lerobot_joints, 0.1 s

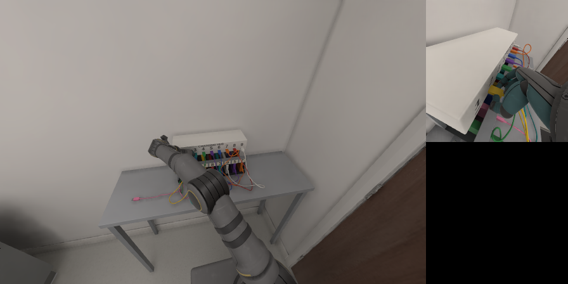R joints -30 47 0 58 -47 78 145, 610 158 1028, 52 0 -86, -4 -100 -3, 3, tips 11 29 89, 15 51 92, 6 38 53. Torso joints 555. Base. Camera 21 141 1543, 79 -17 -59, -21 -98 0
{"j1.pos": -30.0, "j2.pos": 46.6, "j3.pos": 0.5, "j4.pos": 58.1, "j5.pos": -46.9, "j6.pos": 78.2, "j7.pos": 145.2, "grip.pos": 3, "thumb_x.pos": 10.7, "thumb_y.pos": 29.1, "thumb_z.pos": 89.1, "index_x.pos": 15.1, "index_y.pos": 51.2, "index_z.pos": 91.9, "middle_x.pos": 5.5, "middle_y.pos": 37.8, "middle_z.pos": 52.7, "t1.pos": 554.9, "forward.pos": 0.0, "left.pos": 0.0, "turn_left.pos": 0.0}

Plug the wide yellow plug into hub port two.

{"j1.pos": -30.2, "j2.pos": 46.1, "j3.pos": 0.4, "j4.pos": 59.0, "j5.pos": -47.0, "j6.pos": 78.1, "j7.pos": 145.6, "grip.pos": 5, "thumb_x.pos": 11.2, "thumb_y.pos": 27.6, "thumb_z.pos": 89.1, "index_x.pos": 14.9, "index_y.pos": 52.0, "index_z.pos": 91.8, "middle_x.pos": 5.5, "middle_y.pos": 37.3, "middle_z.pos": 53.3, "t1.pos": 554.9, "forward.pos": 0.3, "left.pos": 0.0, "turn_left.pos": 0.0}
